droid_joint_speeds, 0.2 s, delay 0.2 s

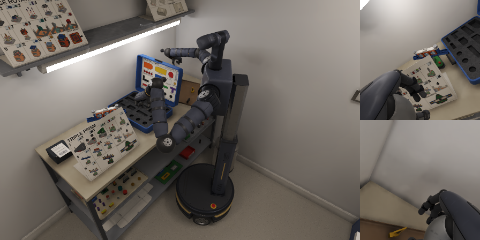R joints 52 74 -59 61 40 -95 112, 392 -759 201, -7 -16 -98, -56 -81 17, 30, tips 15 16 124, 16 78 125, 6 43 74, -10 40 66, -21 39 60. L joints 58 53 -30 133 70 -101 41, 438 202 389, 0 0 -100, -94 34 1, 21, tips 15 -29 125, 24 -65 125, 7 -65 125, -10 -41 66, -21 -39 60. Torso joints 841. Base. Camera 93 1244 1192, 10 -76 -64, -99 -14 2

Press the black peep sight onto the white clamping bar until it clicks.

[-0.08, -0.29, -0.06, -0.48, 0.17, 0.05, 0.66, 0.69, 0.000, 0.000, 0.000, 0.000, 0.000, 0.000, 0.000, 0.000, 0.000, 0.000, 0.000, 0.000, 0.000, 0.000, 0.000, 0.00, 0.00, 0.00, 0.00, 0.00, 0.00, 0.00, 0.78, 0.000, 0.000, 0.000, 0.000, 0.000, 0.000, 0.000, 0.000, 0.000, 0.000, 0.000, 0.000, 0.000, 0.000, 0.000, 0.001, 0.000, 0.000, 0.00]
